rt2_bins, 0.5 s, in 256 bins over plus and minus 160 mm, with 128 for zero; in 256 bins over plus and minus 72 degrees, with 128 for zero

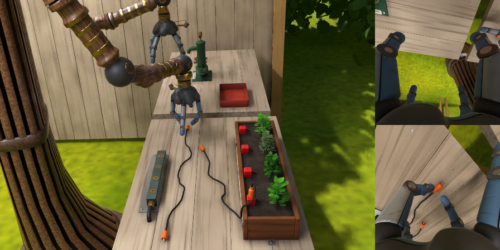R 598 5 844, 0 0 -100, 91 -41 0, 29, tips 0 -24 179, 146 0 158, 0 25 179, -146 0 158. L 610 368 1065, 0 0 -100, 57 -82 0, 195, tips 0 110 179, 110 0 179, 0 -110 179, -110 0 179. Base. Camera 161 -1708 1731, 22 86 -46, 96 -28 -6

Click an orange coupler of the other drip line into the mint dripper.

0 129 132 111 129 129 132 217 128 128 128 128 128 128 128 128 128 128 128 128 128 128 128 128 128 128 0 128 128 128 128 128 128 128 128 128 128 128 128 128 128 128
